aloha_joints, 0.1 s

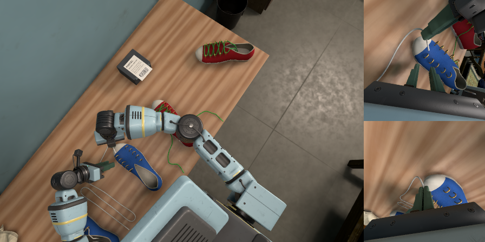R joints 123 17 -83 56 103 -88 76, 647 -86 77, -8 31 -95, -61 -77 -20, 1. L joints 118 11 -79 54 116 -84 -18, 603 -11 80, -27 -56 -79, -79 -34 51, 26. Torso joints 313. Base. Camera 350 -181 1175, 10 -16 -98, -80 -60 1
[2.055, 0.198, -1.373, 0.949, 2.027, -1.467, -0.315, 0.23, 2.140, 0.291, -1.446, 0.974, 1.790, -1.532, 1.329, 0.01, 0.313, 0.000, 0.000, 0.000]

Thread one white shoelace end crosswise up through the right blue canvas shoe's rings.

[2.039, 0.196, -1.374, 0.965, 2.015, -1.443, -0.309, 0.23, 2.116, 0.314, -1.441, 1.013, 1.790, -1.511, 1.357, 0.00, 0.313, 0.000, 0.000, 0.000]
